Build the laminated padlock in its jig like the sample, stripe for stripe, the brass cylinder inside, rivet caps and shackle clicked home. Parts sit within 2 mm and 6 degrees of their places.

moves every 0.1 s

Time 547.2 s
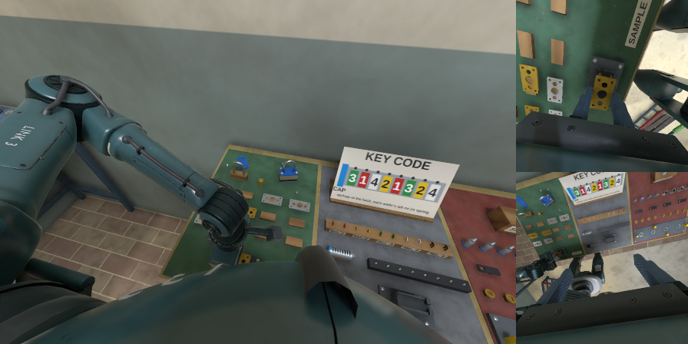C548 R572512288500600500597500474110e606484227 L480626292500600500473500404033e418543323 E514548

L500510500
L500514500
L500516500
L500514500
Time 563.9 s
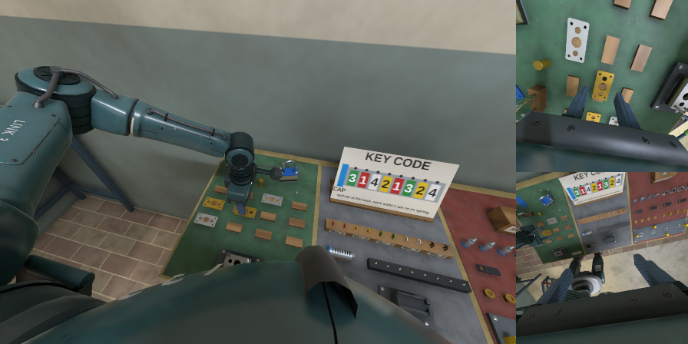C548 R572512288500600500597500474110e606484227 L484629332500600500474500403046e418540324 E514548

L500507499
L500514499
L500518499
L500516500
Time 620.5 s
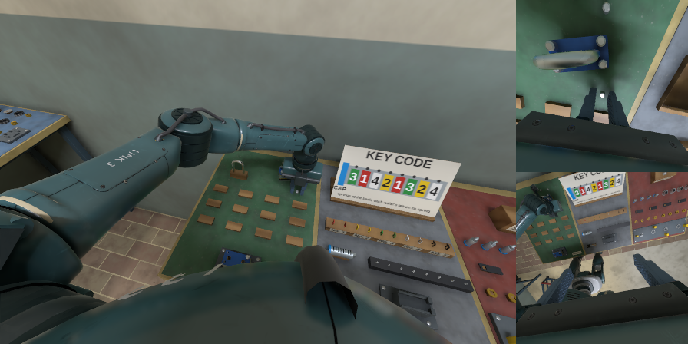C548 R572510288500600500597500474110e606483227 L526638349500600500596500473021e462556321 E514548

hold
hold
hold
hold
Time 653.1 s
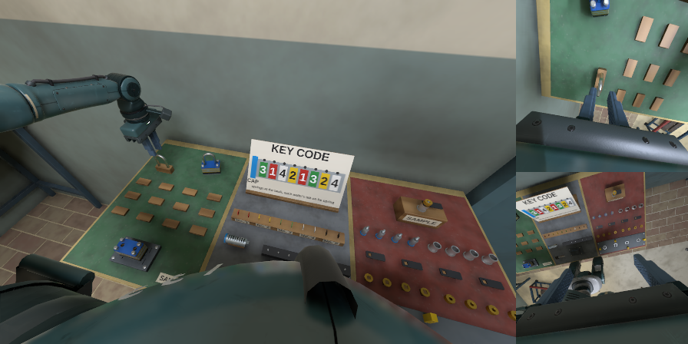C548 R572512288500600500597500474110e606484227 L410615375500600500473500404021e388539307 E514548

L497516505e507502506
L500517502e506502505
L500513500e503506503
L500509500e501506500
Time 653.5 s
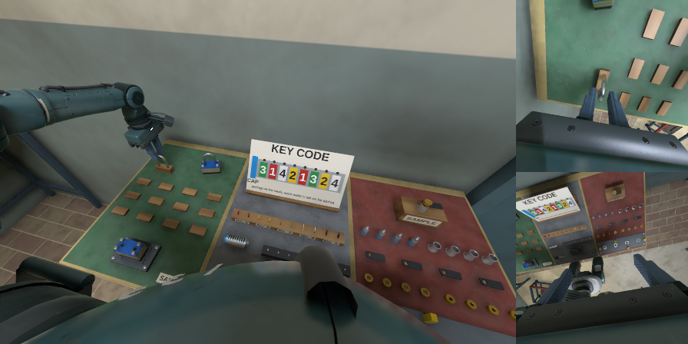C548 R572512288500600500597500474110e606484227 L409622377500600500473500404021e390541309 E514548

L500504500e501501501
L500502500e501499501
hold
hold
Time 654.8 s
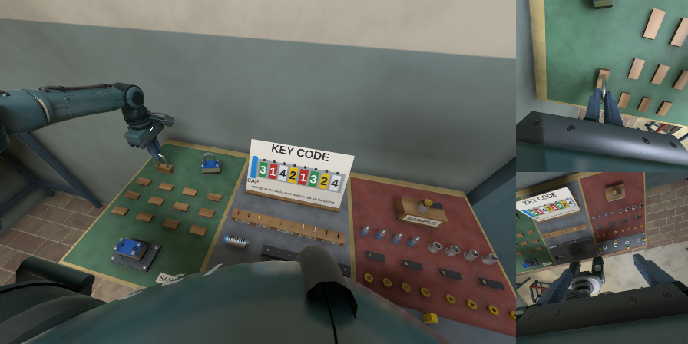C548 R572512288500600500597500474110e606484227 L409622377500600500474500404009e390540309 E514548

L501474482
L501476466
L502483453
L503490447
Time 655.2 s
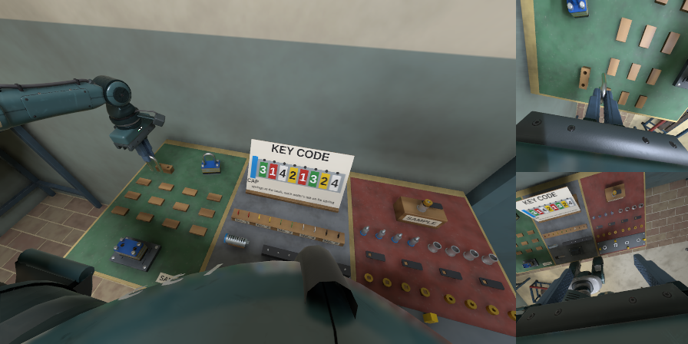C548 R572512288500600500597500474110e606484227 L410612362500600501474501404009e379536299 E514548

L503494444
L503494444
L503494444
L503494444
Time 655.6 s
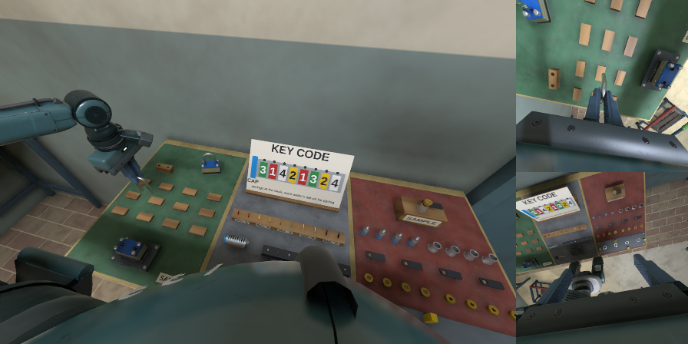C548 R572512288500600500597500474110e606484227 L411609341500600501474501404009e368537281 E514548

L502494443
L503494443
L503494444e492508453
L503496445e494509452
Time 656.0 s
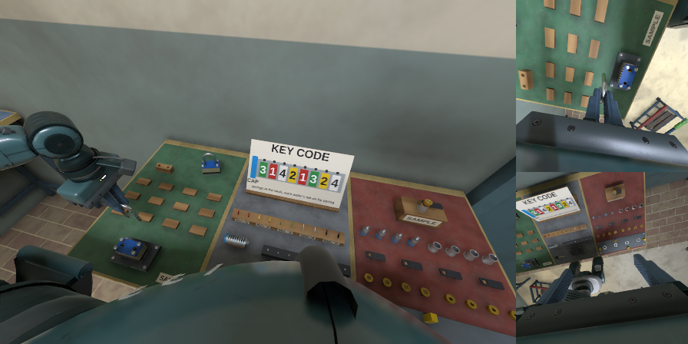C548 R572512288500600500597500474110e606484227 L412606314500600501474501404009e363539261 E514548

L503500451499500500500e497507457
L502503459e500503465
L501503476e501502479
hold
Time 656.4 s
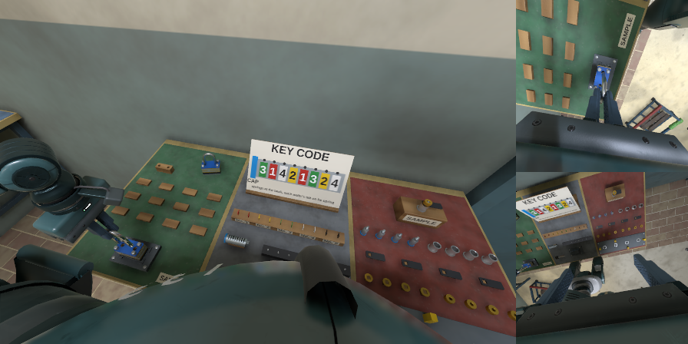C548 R572512288500600500597500474110e606484227 L412607300500600500474500404009e362542246 E514548

hold
hold
hold
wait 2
L500503500
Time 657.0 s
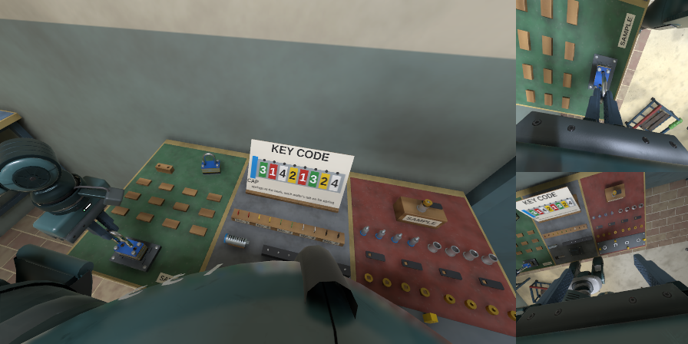C548 R572512288500600500597500474110e606484227 L412607300500600500474500404009e362542246 E514548

L499506500
L499508500
L499507500
L500506501
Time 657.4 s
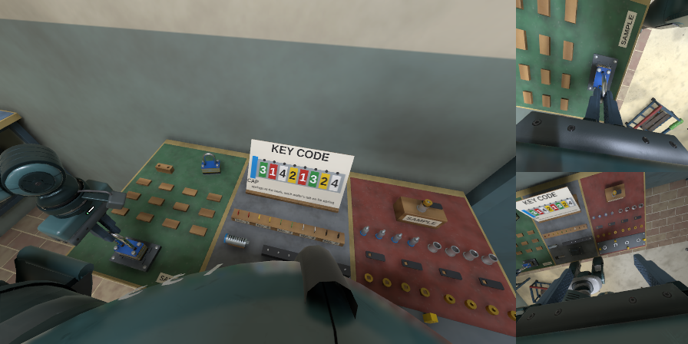C548 R572512288500600500597500474110e606484227 L412610300500600500474500404009e362541246 E514548

L500505501
L500504500
hold
hold
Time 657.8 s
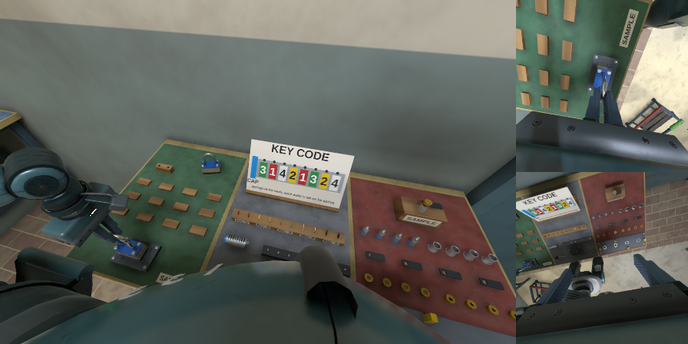C548 R572512288500600500597500474110e606484227 L412612300500600500474500404009e362541247 E514548

hold
L500504500
L500507500
L500509500
L500509500
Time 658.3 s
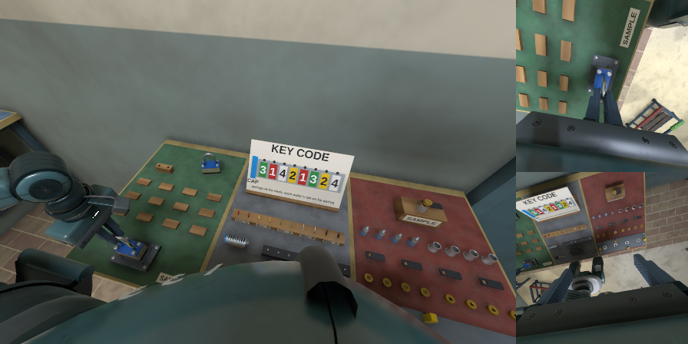C548 R572512288500600500597500474110e606484227 L412614300500600500474500404009e362541248 E514548

L500508500
L500506500
L500503500
L500501500
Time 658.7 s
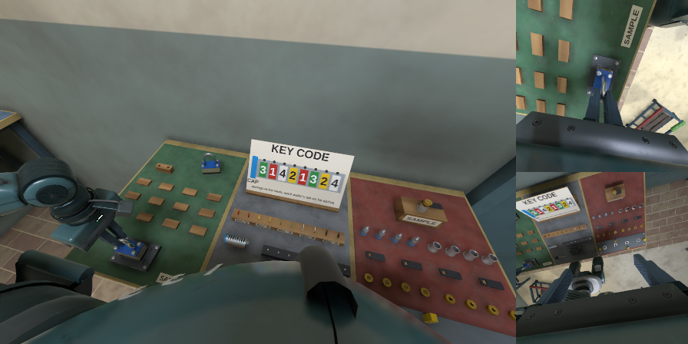C548 R572512288500600500597500474110e606484227 L412617300500600500474500404009e362540249 E514548

hold
hold
L500504500
L500507500
hold
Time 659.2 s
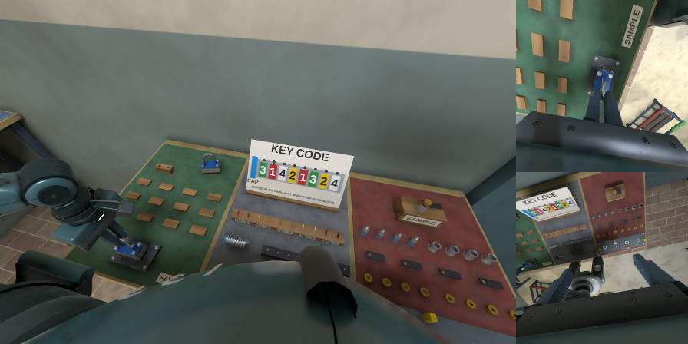C548 R572512288500600500597500474110e606484227 L412617301500600500473500404009e361540250 E514548

L499507499
hold
hold
L499504499
L499501499
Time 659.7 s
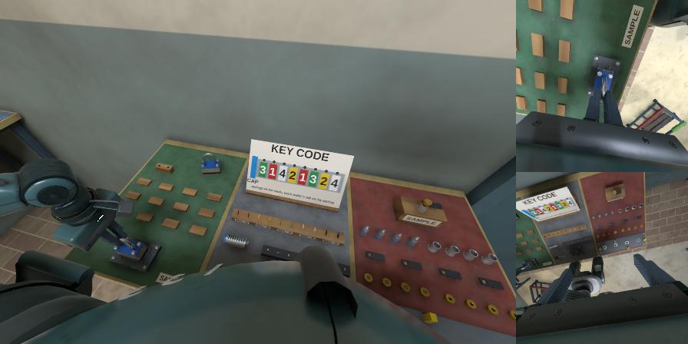C548 R572512288500600500597500474110e606484227 L412617301500600500474500404009e361540250 E514548

L499500499
L500499499
L500498499
hold
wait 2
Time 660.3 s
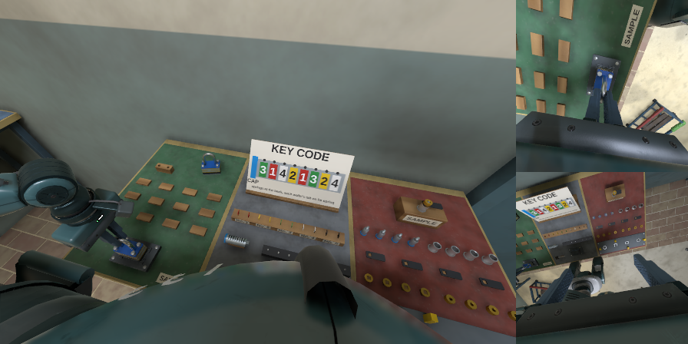C548 R572512288500600500597500474110e606484227 L412617300500600500474500404009e362540249 E514548

L500499500500500500532
hold
hold
hold
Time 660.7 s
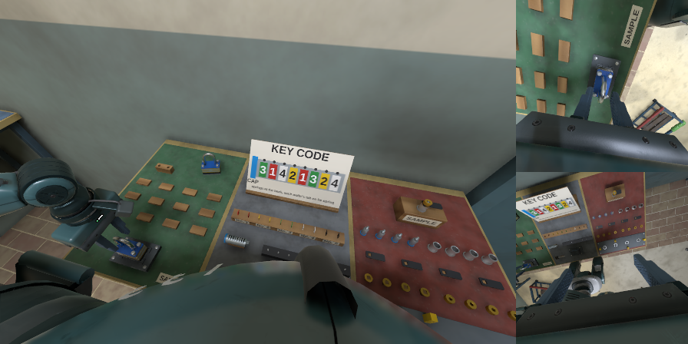C548 R572512288500600500597500474110e606484227 L412617300500600500474500404036e362540249 E514548

hold
hold
L500494500
L500483499e501505492
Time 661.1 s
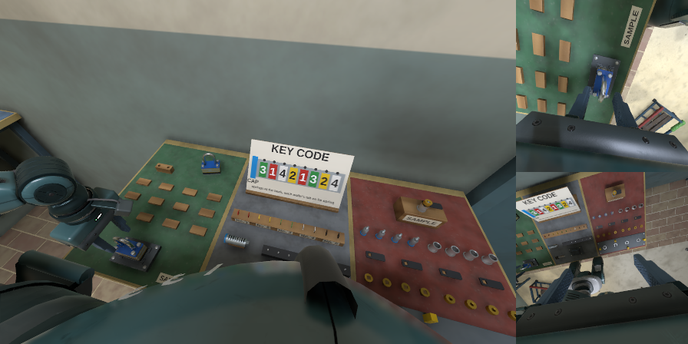C548 R572512288500600500597500474110e606484227 L412615300500600500474500404041e362540249 E514548

L501472503e501507494
L503465510
L504467515
L505476517
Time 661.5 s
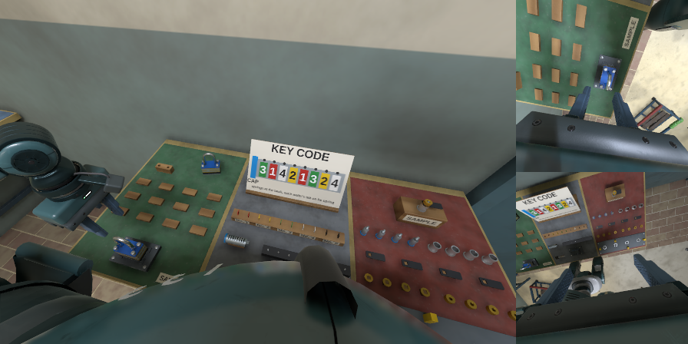C548 R572512288500600500597500474110e606484227 L413601305500600500474500404041e362542250 E514548

L503486514
hold
L500499502
hold
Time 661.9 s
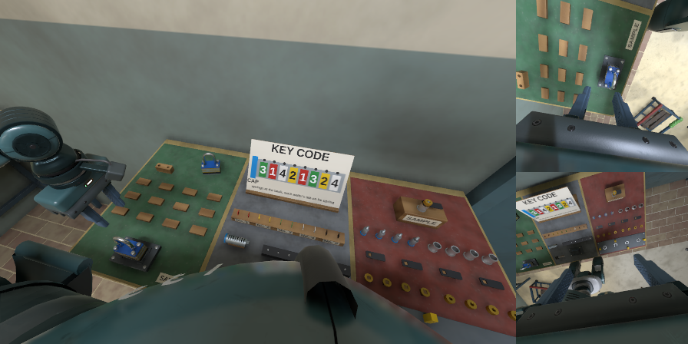C548 R572512288500600500597500474110e606484227 L414599308500600500474500404041e362541254 E514548

hold
hold
hold
hold
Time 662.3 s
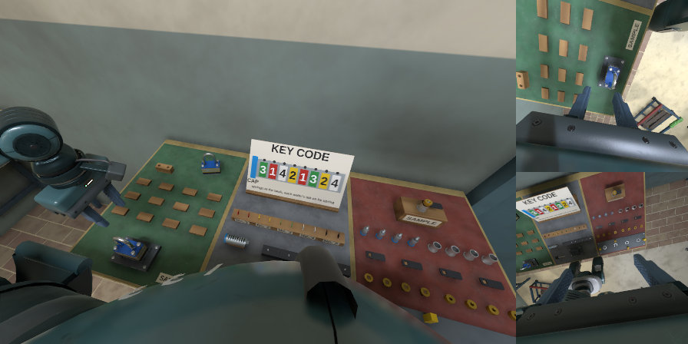C548 R572512288500600500597500474110e606484227 L414599308500600500474500404041e362541254 E514548

hold
hold
hold
hold
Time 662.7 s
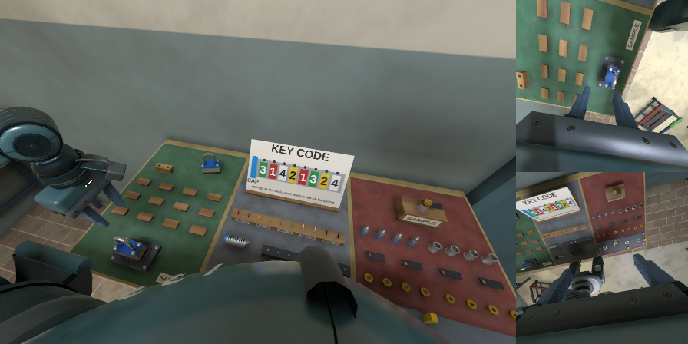C548 R572512288500600500597500474110e606484227 L414599308500600500474500404041e362541254 E514548

done
